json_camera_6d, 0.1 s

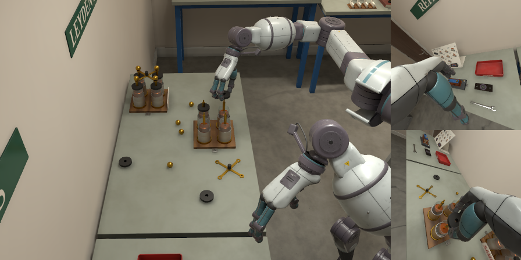R 130 -163 1784, 1 76 65, -65 50 -57, 47, tips 21 23 153, 30 91 154, 5 92 154. L 204 224 1030, 2 76 65, 79 -41 46, 119, tips 22 14 152, 30 -130 154, 6 -130 154. Base. Camera 1243, -1 -76 -65
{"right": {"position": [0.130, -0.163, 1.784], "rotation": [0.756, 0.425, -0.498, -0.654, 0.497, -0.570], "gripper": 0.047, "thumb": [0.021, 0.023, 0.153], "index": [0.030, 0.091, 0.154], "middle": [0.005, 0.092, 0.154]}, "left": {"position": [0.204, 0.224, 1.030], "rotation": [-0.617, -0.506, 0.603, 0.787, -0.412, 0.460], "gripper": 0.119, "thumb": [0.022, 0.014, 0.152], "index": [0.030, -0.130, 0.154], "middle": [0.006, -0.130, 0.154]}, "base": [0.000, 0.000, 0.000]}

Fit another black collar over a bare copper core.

{"right": {"position": [0.130, -0.160, 1.787], "rotation": [0.757, 0.419, -0.501, -0.653, 0.498, -0.571], "gripper": 0.032, "thumb": [0.022, 0.037, 0.150], "index": [0.030, 0.082, 0.153], "middle": [0.006, 0.088, 0.153]}, "left": {"position": [0.203, 0.224, 1.030], "rotation": [-0.617, -0.505, 0.603, 0.787, -0.411, 0.461], "gripper": 0.119, "thumb": [0.022, 0.014, 0.152], "index": [0.030, -0.130, 0.154], "middle": [0.006, -0.130, 0.154]}, "base": [0.000, 0.000, 0.000]}
